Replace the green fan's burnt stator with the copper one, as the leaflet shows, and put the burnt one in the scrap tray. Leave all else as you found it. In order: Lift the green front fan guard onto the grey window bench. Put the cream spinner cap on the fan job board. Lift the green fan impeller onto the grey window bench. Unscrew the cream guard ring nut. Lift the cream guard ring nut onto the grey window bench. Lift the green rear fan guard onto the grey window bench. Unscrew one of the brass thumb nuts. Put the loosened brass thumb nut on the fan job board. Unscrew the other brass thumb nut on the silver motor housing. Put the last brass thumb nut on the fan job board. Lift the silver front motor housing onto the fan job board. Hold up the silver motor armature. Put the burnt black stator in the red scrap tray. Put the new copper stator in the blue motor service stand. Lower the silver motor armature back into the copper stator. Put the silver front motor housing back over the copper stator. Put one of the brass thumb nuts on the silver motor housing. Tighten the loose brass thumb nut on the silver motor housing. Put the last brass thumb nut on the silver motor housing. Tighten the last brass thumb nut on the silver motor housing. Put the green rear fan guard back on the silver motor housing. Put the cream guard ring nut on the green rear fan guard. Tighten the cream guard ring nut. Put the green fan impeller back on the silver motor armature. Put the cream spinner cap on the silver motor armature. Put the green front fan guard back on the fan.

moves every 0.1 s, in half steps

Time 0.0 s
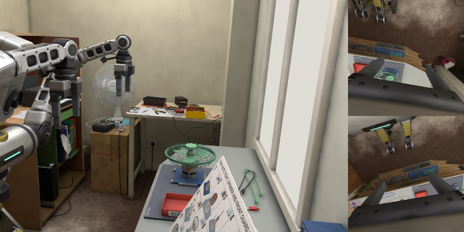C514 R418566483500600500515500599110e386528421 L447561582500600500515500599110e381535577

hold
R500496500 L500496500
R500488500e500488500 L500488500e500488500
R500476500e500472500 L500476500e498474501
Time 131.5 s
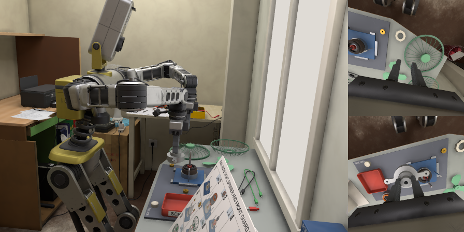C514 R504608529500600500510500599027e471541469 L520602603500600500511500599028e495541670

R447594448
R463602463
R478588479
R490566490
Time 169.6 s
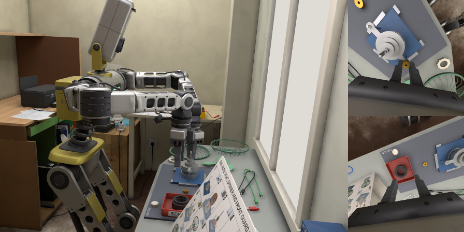C514 R508602494500600500521500598045e449543452 L523625562500600500460500592019e509549630

L497504500501618502500
L497504500501618502500
L497504500501616502500
L497502500501616502500
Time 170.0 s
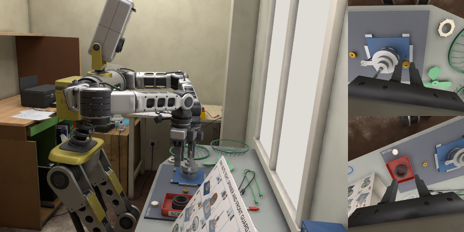C514 R508602494500600500521500598045e449543452 L523625562500600500543500590019e509551630

L497498500501618502500
L497494500501610502500
L498492501500570500500e500490500
L498492501500526500500e500492500
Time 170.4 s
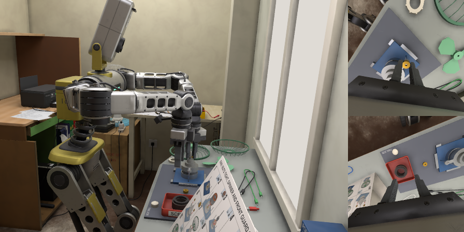C514 R508602494500600500521500598045e449543452 L523625562500600500592500539019e509551630

Le500494497
hold
hold
L498496501500484500510
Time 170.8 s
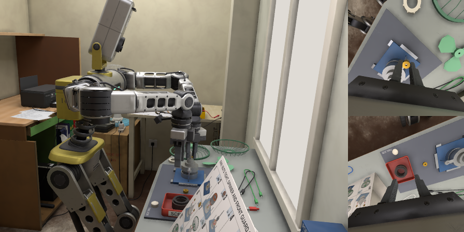C514 R508602494500600500521500598045e449543452 L523625562500600500593500537019e509551630

L498500501500464500509
L498500501500428500500
L498502501501396502500
L500502500501382502500
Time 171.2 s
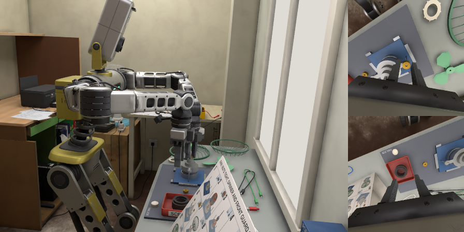C514 R508602494500600500521500598045e449543452 L523625562500600500564500577028e509551630

L500500500500380500500
L500500500500380500500
L500500500500378500500e499488498
L500500500500378500500
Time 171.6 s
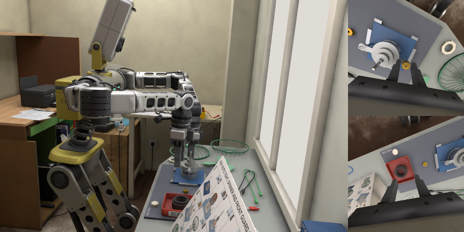C514 R508602494500600500521500598045e449543452 L523625562500600500481500598028e509550629

L500498500500380500500
L500498500500380500500
L500500500500378500500
L499500498500378500500
